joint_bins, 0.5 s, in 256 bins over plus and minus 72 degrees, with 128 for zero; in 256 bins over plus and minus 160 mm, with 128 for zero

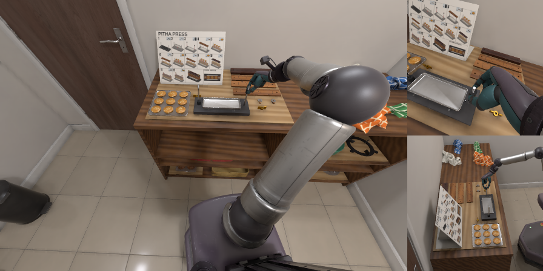R joints 49 31 23 81 32 45 -29, 609 -199 143, 9 44 -89, 98 -21 0, 8, tips 15 31 124, 15 63 126, 7 45 63, -10 42 56, -22 42 51. Torso joints 542. Base. Camera 15 139 600, 60 -10 -80, -17 -98 0

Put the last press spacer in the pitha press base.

131 137 132 136 132 115 116 0 128 128 128 128 128 128 128 128 128 128 128 128 128 128 128 128 128 128 128
